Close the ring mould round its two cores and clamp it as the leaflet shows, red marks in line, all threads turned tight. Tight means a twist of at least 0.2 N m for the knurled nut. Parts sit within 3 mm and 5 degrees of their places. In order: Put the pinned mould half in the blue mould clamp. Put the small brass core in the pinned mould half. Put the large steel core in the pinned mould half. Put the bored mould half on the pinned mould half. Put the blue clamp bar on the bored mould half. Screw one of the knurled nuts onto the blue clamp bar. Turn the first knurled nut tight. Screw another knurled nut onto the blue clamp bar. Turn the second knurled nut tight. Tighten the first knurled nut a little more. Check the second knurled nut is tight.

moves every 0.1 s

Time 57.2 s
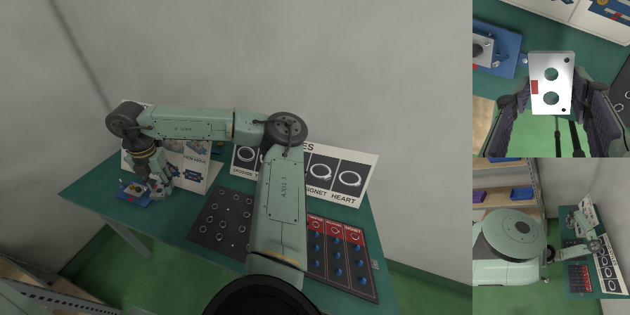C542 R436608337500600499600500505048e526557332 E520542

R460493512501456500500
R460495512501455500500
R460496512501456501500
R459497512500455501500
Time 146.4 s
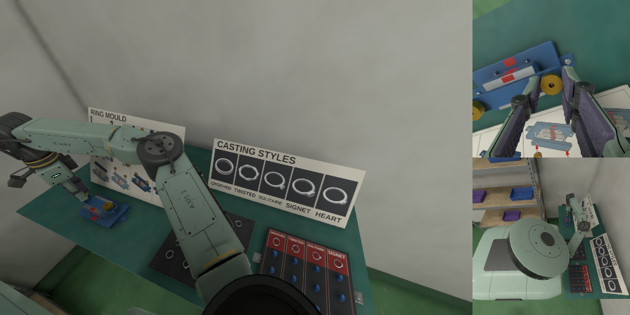C542 R371614333501600500432500574025e460564322 E520542

R499500500500555501500
R498500500500555501500
R498500500500554500500
R498500500500553500500
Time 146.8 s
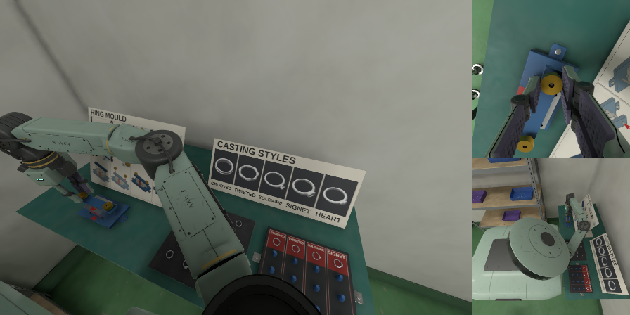C542 R371614333501600500507500600025e460563322 E520542

R498500501501553501500
R499500501501555501500
R499500501501554501500
R499500501500554500500
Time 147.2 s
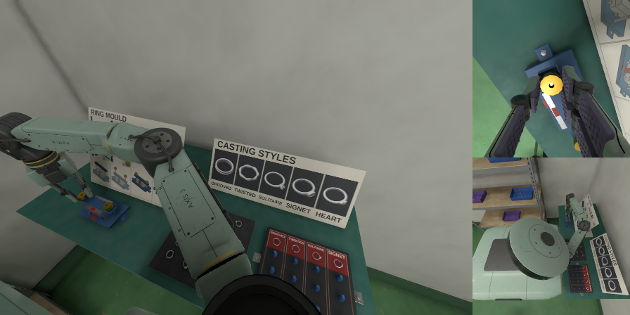C542 R371614333500600500577500564025e460561321 E520542

R499500501500555500500
R499500501501555500500e500500500
R499500501501554500500
R500500501501554500500
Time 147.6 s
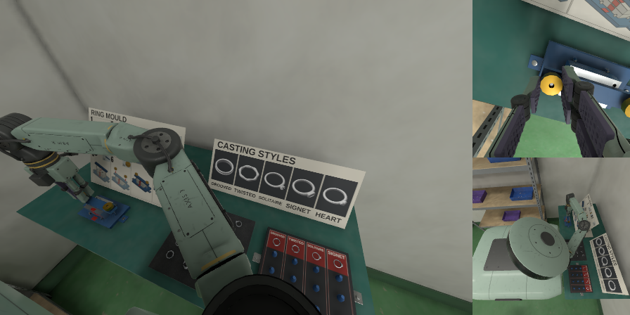C542 R371614333500600500599500487025e460561321 E520542

R500500501501554500500
R500500501500554500500
R500500501500555501500
R500500501500552500500
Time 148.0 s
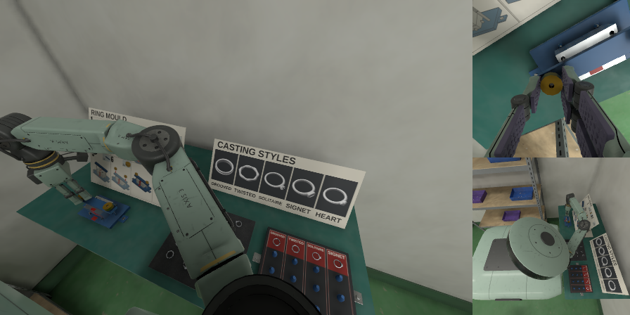C542 R371614333500600500559500419025e460559321 E520542

R500500501500544500500
R500500501500532500510
R500500500500506500509
R500500500500481500500
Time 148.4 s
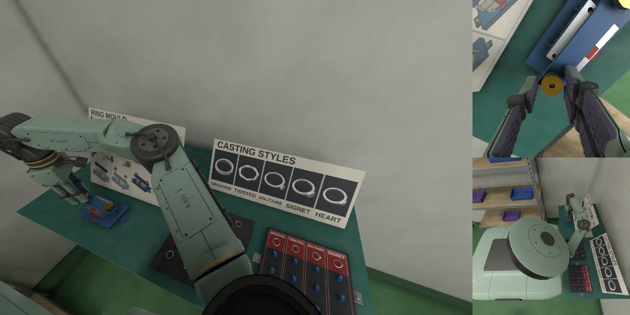C542 R371614333500600500534500406034e460558321 E520542

R500500500500462500500
R500500500500450500500
R500500500500447500500
R500500500500446500500
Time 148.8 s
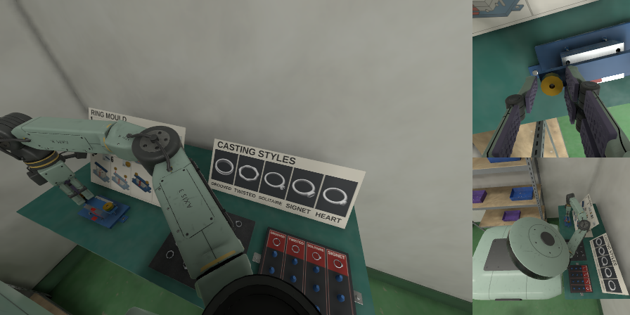C542 R371614333500600500588500452034e460560321 E520542

R500500500500446500500
R500500500500445500500
R500500499500445500500
R500500500500446500500
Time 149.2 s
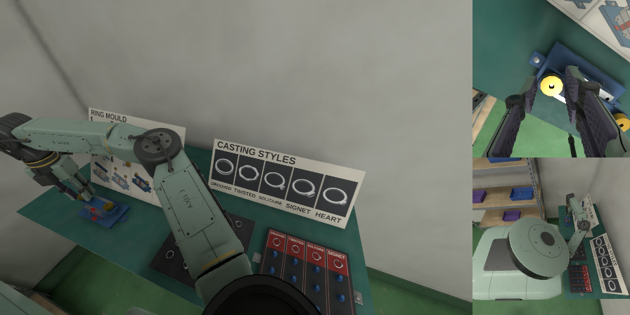C542 R371614333500600500595500531034e460561321 E520542

R500500500500446500500
R500500500500445500500
R500500500500446500500
R500500500500445500500
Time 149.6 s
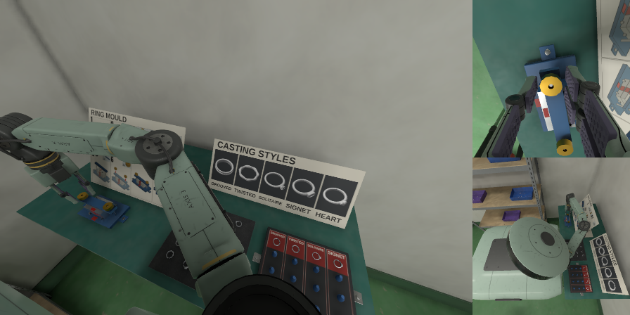C542 R371614333500600500543500590034e460562322 E520542

R500500500500446500500
R500500500500445500500
R500500500500445500500
R500500500500446500500
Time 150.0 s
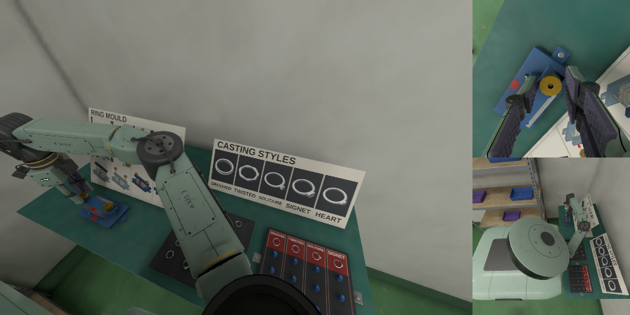C542 R371614333500600500463500593034e460564322 E520542

R500500500500446500500
R500500500500446500500
R500500500500447500500
R500500500500446500500
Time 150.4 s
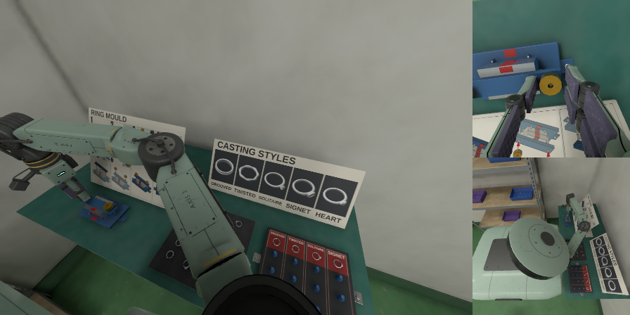C542 R371614333500600500407500537034e460565322 E520542

R500500500500446500500
R500500500500446500500
R500500500500445499500
R500500500500445499500
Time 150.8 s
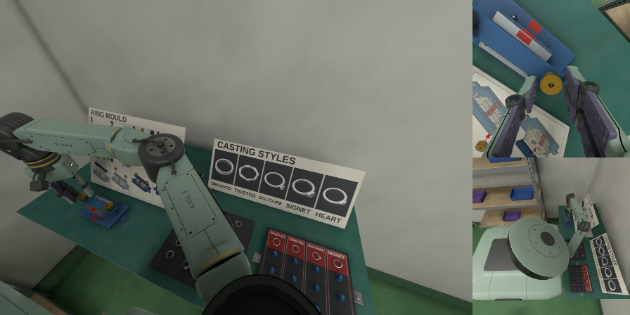C542 R371614333500600500409500458034e460565322 E520542

R500500500500446500500
R500500500500448500500
R500500500500457500500
R499500499500467500500
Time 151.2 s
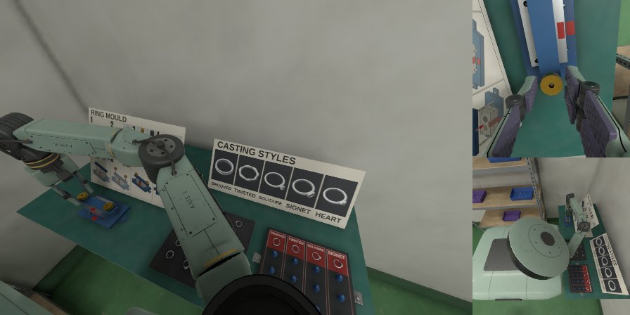C542 R371614333500600500458500409034e460566322 E520542

R500500500500482500500
R500500500
hold
hold
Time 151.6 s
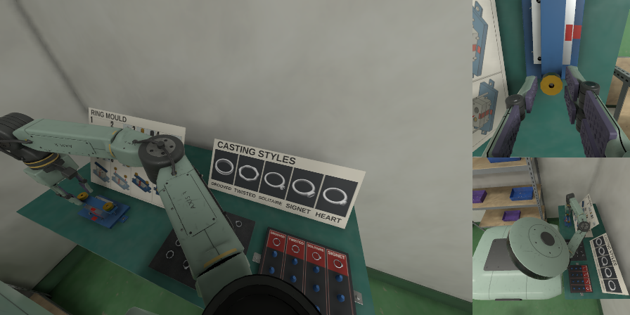C542 R371614333500600500468500405034e460566322 E520542

R500500500500513500466
R500500500500527500500
R500500500500540500500
R500500500500549500500
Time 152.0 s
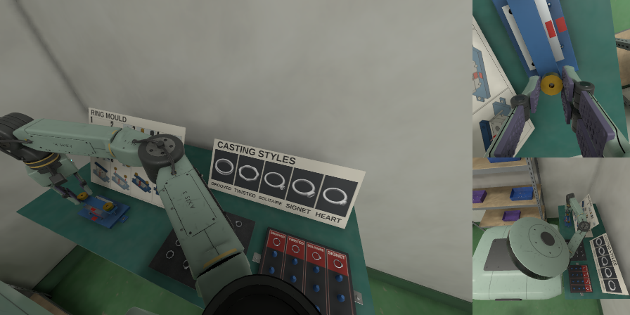C542 R371614333500600500429500429025e460566322 E520542

R500500500500553500500
R500500500500555500500e500502500
R499500500500554500500
R499500500501554500500
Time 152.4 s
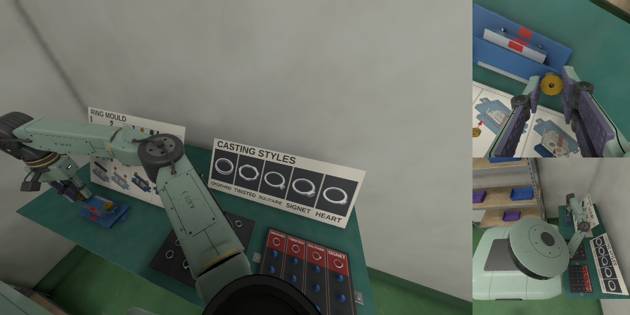C542 R371614333500600500400500503025e460565322 E520542

R499500500501555500500
R499500500500555501500
R499500500500555501500
R499500500500556500500
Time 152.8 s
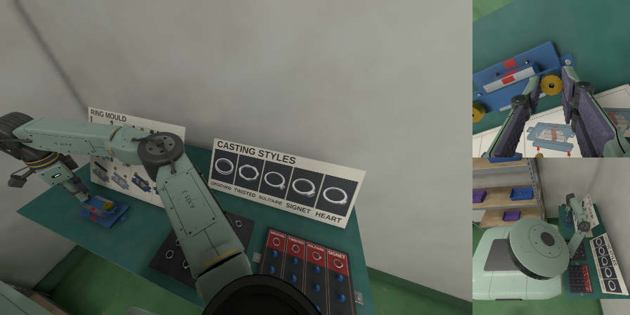C542 R371614333500600500434500575025e460564322 E520542

R499500500501556500500
R499500500501555500500
R499499501500555501500
R499499501500554501500
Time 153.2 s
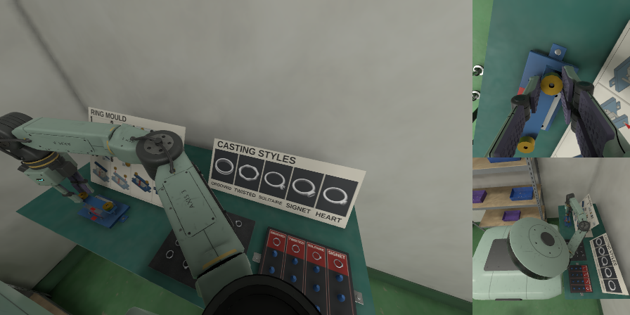C542 R371614333500600499510500600025e460563322 E520542

R499499501501556501500
R499499501501556500500
R499499501501555500500
R499499501501554500500
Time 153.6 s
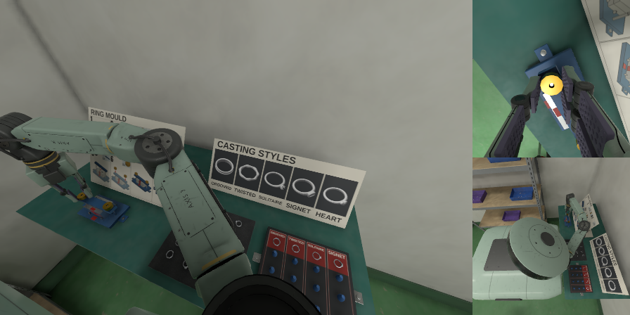C542 R371614333500600500580500560025e460561321 E520542

R499499501501555500500
R499499501500554500500
R500499501500556500500
R500499501501556500500e501499500
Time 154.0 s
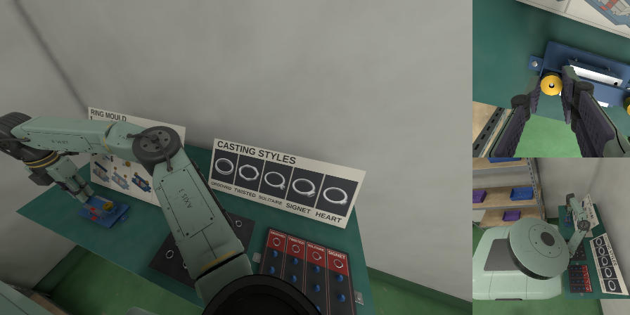C542 R371614333500600499598500483025e460560321 E520542

R500499501501556500500
R500499501500553500500
R500499501500544500500
R500499500500534500500
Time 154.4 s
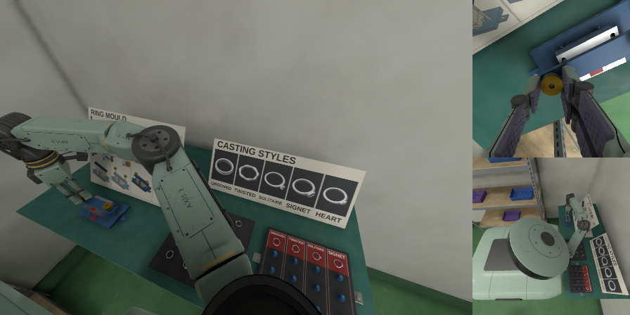C542 R371614333500600500563500422025e460559321 E520542

R500499500500519500500
hold
R499499500500502500500
hold
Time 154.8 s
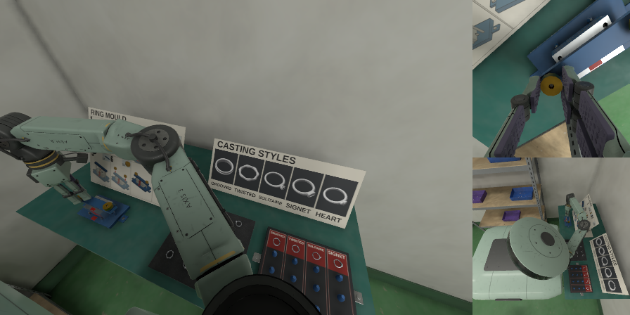C542 R371614333501600500554500416025e460559321 E520542

hold
R499499500500510501500
R499499500500519501500
R499499500500524500500
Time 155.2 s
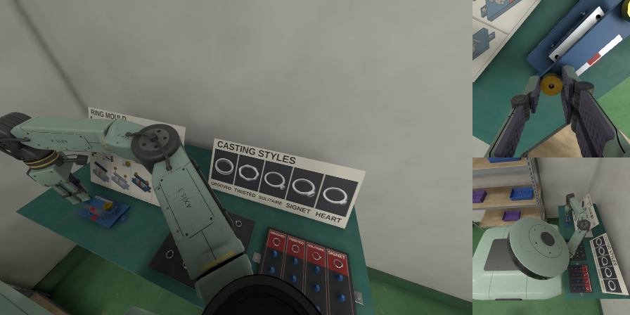C542 R371614333500600500539500408025e460558321 E520542

R499499500500522500500
R499499500500514500500
R499499500500506501500
hold
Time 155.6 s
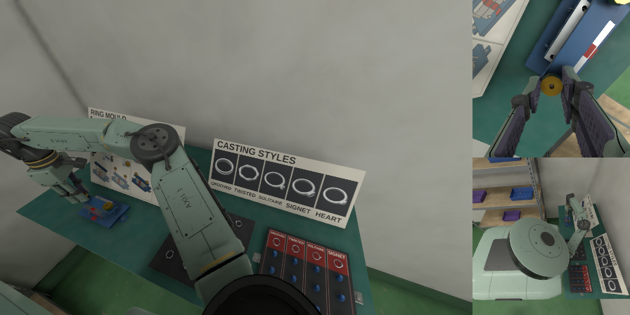C542 R371614333500600500523500403025e460558321 E520542

hold
R499499500500500500510
R499500500500500500509
hold
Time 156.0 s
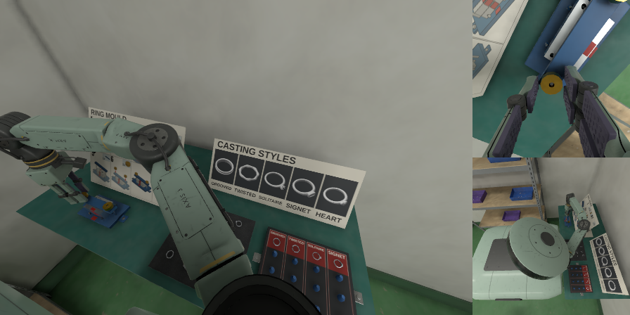C542 R371614333500600500522500402034e460558321 E520542

hold
R500500500500498500500
R500500500500487500500
R500500500500474500500
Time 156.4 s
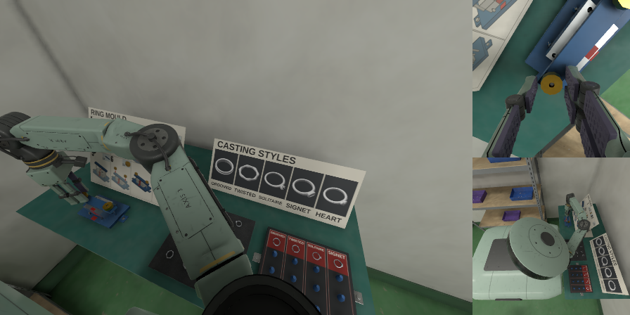C542 R371614333500600500535500406034e460558321 E520542

R500500500500461500500
R500500500500450500500
R500500500500446500500
R500500500500444500500
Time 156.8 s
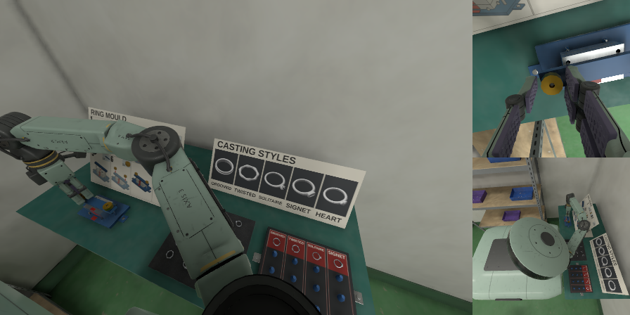C542 R371614333500600500589500454034e460560321 E520542

R500500500500444500500
R500500500500444500500
R500500500500446500500
R500500500500445500500
